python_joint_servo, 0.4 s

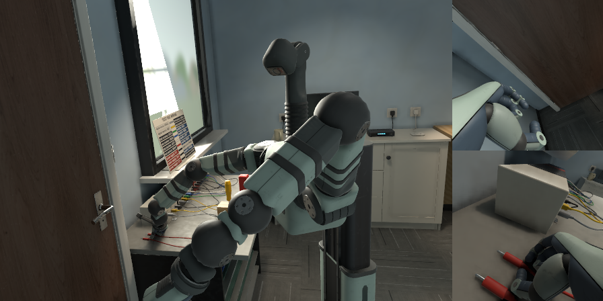R joints 82 34 39 48 58 13 70, 533 -547 -1, 45 -23 -86, -51 -86 -4, 7, tips 15 25 91, 15 53 91, 5 37 62, -8 34 55. L joints 169 34 -23 107 -7 -26 -39, 477 382 306, -3 -17 -99, -99 16 0, 13, tips 14 -21 91, 14 -58 92, 6 -37 62, -8 -34 56. Torso joints 732. Base. Camera 448 892 739, -19 -95 -25, -97 22 -8
right.servo_j([1.435, 0.587, 0.677, 0.835, 1.010, 0.223, 1.224])
right.gripper.move(0.007)
right.move_thumb(0.015, 0.025, 0.091)
right.move_index(0.015, 0.053, 0.091)
right.move_middle(0.005, 0.037, 0.062)
right.move_ring(-0.008, 0.034, 0.055)
left.servo_j([2.956, 0.589, -0.399, 1.875, -0.124, -0.450, -0.675])
left.gripper.move(0.013)
left.move_thumb(0.014, -0.021, 0.091)
left.move_index(0.014, -0.058, 0.092)
left.move_middle(0.006, -0.037, 0.062)
left.move_ring(-0.008, -0.034, 0.056)
torso.move(0.732)
base.move(0.000, 0.000, 0.000)

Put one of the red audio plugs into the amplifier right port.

right.servo_j([1.428, 0.582, 0.679, 0.819, 1.005, 0.207, 1.216])
right.gripper.move(0.000)
right.move_thumb(0.015, 0.029, 0.091)
right.move_index(0.016, 0.046, 0.092)
left.servo_j([2.953, 0.589, -0.395, 1.873, -0.123, -0.451, -0.673])
left.gripper.move(0.014)
left.move_middle(0.006, -0.036, 0.062)
left.move_ring(-0.009, -0.034, 0.056)
